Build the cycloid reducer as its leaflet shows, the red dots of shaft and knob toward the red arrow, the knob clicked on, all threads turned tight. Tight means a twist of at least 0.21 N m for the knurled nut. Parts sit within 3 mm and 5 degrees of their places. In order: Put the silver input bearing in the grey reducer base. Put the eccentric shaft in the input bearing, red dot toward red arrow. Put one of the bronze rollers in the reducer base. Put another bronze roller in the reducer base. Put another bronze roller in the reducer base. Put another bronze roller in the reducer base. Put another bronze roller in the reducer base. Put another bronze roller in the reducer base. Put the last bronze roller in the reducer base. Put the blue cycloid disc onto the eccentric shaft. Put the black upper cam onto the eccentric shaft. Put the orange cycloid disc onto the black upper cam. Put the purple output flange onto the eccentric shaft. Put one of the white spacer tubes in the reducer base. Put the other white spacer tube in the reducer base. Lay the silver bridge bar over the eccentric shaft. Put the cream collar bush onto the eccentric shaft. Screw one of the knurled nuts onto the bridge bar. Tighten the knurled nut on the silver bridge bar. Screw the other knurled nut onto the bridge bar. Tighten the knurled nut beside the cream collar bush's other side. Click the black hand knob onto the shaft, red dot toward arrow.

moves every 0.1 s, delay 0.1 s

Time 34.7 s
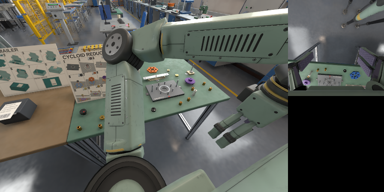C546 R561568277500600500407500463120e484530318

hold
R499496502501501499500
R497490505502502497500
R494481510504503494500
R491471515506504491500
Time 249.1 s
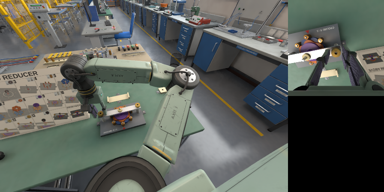C546 R443604319500600500402500481036e532557319

R500500500501442500481e500499500
R500500500500441500500
R500500500500445500500
R500500500500466500500
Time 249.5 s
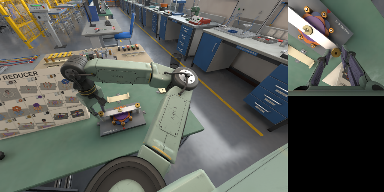C546 R443604319500600500454500411029e532560320

R500500500500493500500
R500500500500523500500
R500500500500547500500
R500500500500556500500e502477493
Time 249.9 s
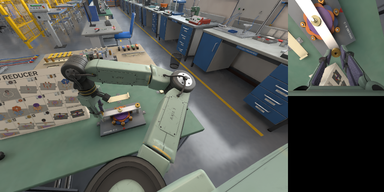C546 R443604319499600500467500406026e531562321

R500500500500559500500
R500500500500558500500
R500500500500559500500
R500500500500558500500e501474490
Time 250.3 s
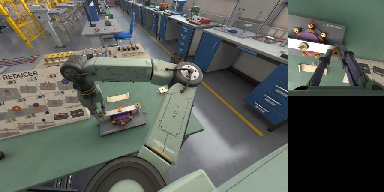C546 R443604319500600500406500465026e533552317

R500500500499559500500e500487495
R500500501500559500500e500493497
R500500501500559500500e500500500
R500500500500558500500e500500500
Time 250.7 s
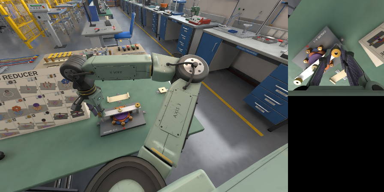C546 R443604319500600500414500550026e533545315

R500500500500558500500e500502501
R500500500500560500500e500497499
R500500500500558500500e501500500
R501500500500558500500e501502500
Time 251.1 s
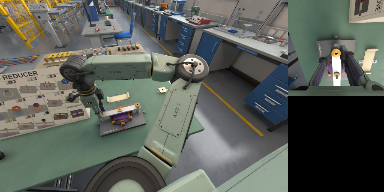C546 R442604319500600500485500599026e533545315

R501500500500557500500e501499499
R501500500500559500500e501503501
R501500500500559500500e500500500
R501500500500559500500e500501500
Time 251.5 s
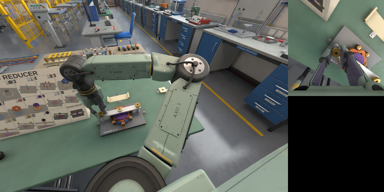C546 R443604319500600500567500574026e533546315

R501500500500559500500e501498499
R501500500500559500500e501502501
R501500500500558500500e501498499
R500500500500559500500e502501500
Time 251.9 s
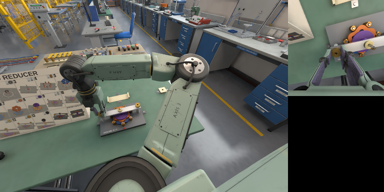C546 R443604319500600500600500505026e533546315

R500500500500558501500
R500500500500558501500e501486493
R500500500500553500500e501498499
R500500500500534500500
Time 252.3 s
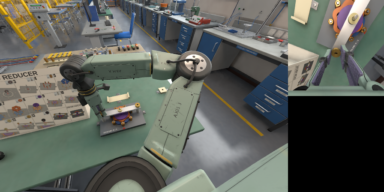C546 R442604319500600500558500419026e533542313

R500500500500512500500
hold
hold
R500500500500499500510
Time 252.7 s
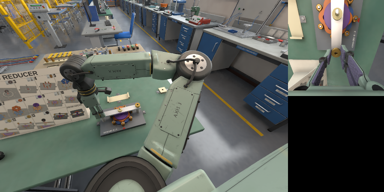C546 R443604319500600500531500405026e533542313

hold
hold
hold
R500500500500496500500
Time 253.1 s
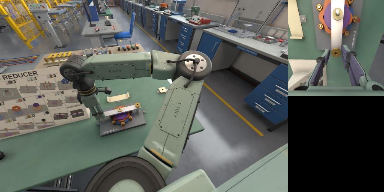C546 R443604319500600500531500405036e533542313

R500500500500476500500e501514506
R500500500500453500500
R500501500500443500500
R500501500500443500500
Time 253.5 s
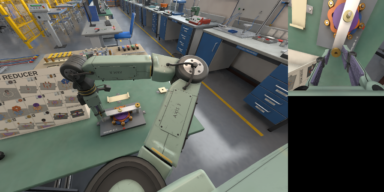C546 R443604319500600500564500423036e533548316

R500500499500443500500e497525509
R500500500500442500500e497520507
R500500500500442500500e499503501
R500500500501442500500
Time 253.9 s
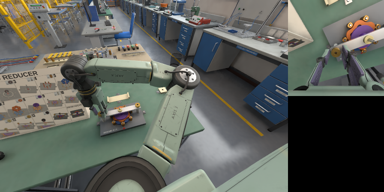C546 R443604319500600500600500501036e532557319

R500500500501441500500e499499500
R500501500500442500500e499499500
R500500500500442500500e500494498
R500500500500442500500
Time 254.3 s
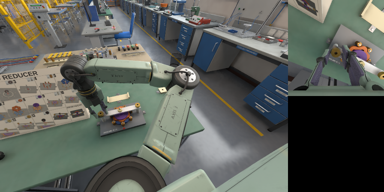C546 R443604319500600500562500578036e532558319

R500500500500442500500e500500500
R500500500500442500500e500500500
R500500500501442500500e500496499
R500500500500442500500e500500500
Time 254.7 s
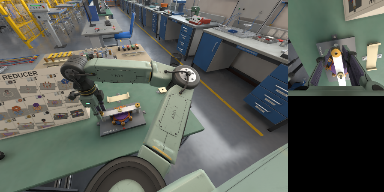C546 R443604319500600500479500598036e532557319

R501500500500442500500e499501500
R500500500500442500500e500501500
R500500500500441500500e499499500
R500500500500441500500e499499500
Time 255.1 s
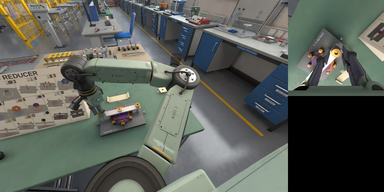C546 R443604319500600500411500545036e532557319

R500500500501442500500e499503501
R500500500501442500500e500500500
R500500500500442500500e498502501
R500500500500441500481e500497499
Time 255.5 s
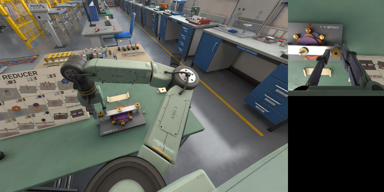C546 R443604319500600500409500459036e532557319

R500500500500441500500
R500500500500446500500e497512504
R500500500500467500500
R500500500500492500500
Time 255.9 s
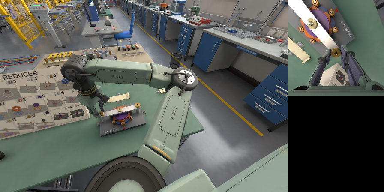C546 R443604319500600500473500404027e532560320

R500500500500523500500
R500500500500547500500
R500500500500556500500
R500500500500557500500
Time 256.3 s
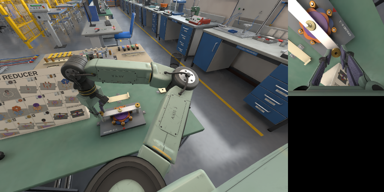C546 R443604319500600500449500414026e532557319

R500500500500557500500e501475491
R500500500500558500500
R500500501500558500500e500487495
R500500501500558500500e500493497
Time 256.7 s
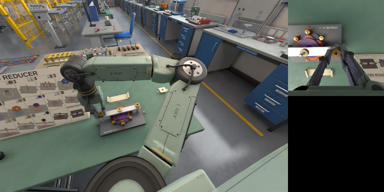C546 R443604319500600500401500485026e533547316

R500500501500558500500e500499500
R500500501500559500500e500497499
R500500501500558500500e500500500
R500500501500557500500e500498499
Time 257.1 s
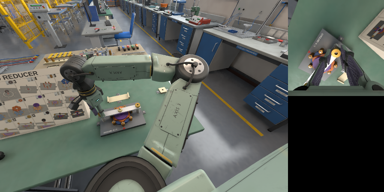C546 R442604319500600500426500567026e533545315

R501500501500558500500e501503501
R501500501500558500500e501499499
R501500500500557500500e501501500
R501500500500559500500e501501500
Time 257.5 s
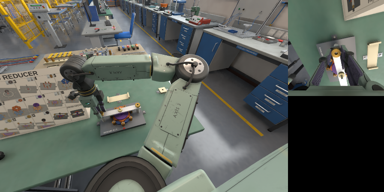C546 R442604319500600500503500600026e533545315

R500500500500559500500e500501501
R500500501500558500500e500504502
R501501500500560500500e501500500
R500501500500556500500e502496498
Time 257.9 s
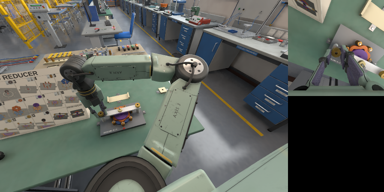C546 R443604319500600500580500561026e533546315

R501501499499543500500e500503501
R501500500500526500500
R501500500500516500500
R501500500500510499500
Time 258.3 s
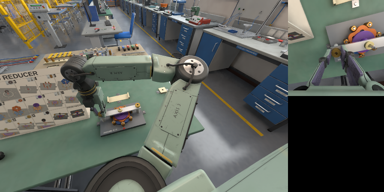C546 R442604319499600500600501503026e533546315

hold
R500500500500502500500
hold
hold
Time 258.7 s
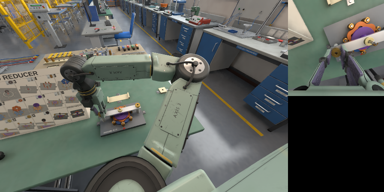C546 R442604319500600500600500494026e533545315

R501500500500501500512
hold
hold
R500500500500500500500
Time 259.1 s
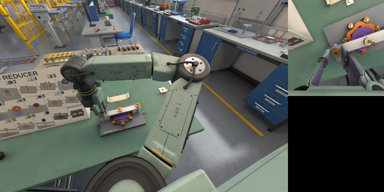C546 R443604319500600500600500493031e533545315

hold
hold
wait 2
R499489500e499499500
R496479499500500500518
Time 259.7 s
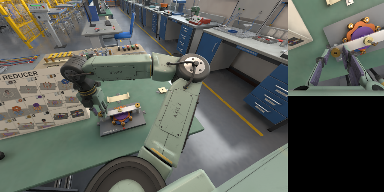C546 R443604319500600500600500493038e533545314

R482479492e481491506
R465484485e464501518
R455494482500499500500e453504521
R452502480500498500500e449498517
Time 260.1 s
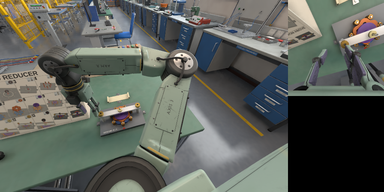C546 R432595315500600500600500493055e525543318

R453505480e449494511
R452506480500498500500e447505512
R451506479e445514512
R450506479500498501500e445510506
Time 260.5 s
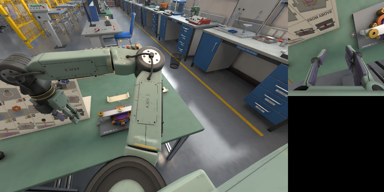C546 R411597306501600500600499496056e501543325

R450506479500497501500
R451505480500497501500
R451505480500498501500
R451505479500498501500
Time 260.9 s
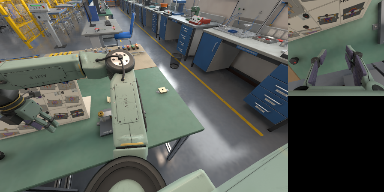C546 R389600297501600500600499500056e477546325

R451505480500498501500
R450506480501498501500
R450506480501498501500
R451505480500498501500
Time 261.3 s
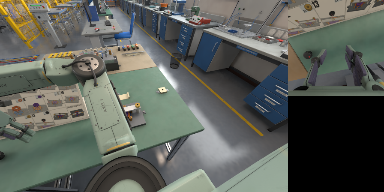C546 R367602288501600500600499503056e454547318

R451505480500498501500
R452507481
R456511482
R464514486500499502500
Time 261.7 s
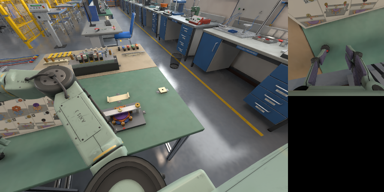C546 R346605279502600500600498505056e434550306

R477516492
R490515498
R497510501
R499503501
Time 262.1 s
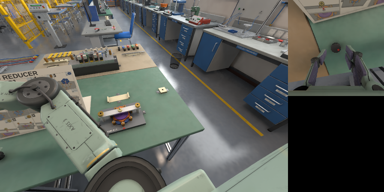C546 R337611276500600500600500506056e424554299

hold
hold
R500507501500501500500
R500514501501502500500
R500517500
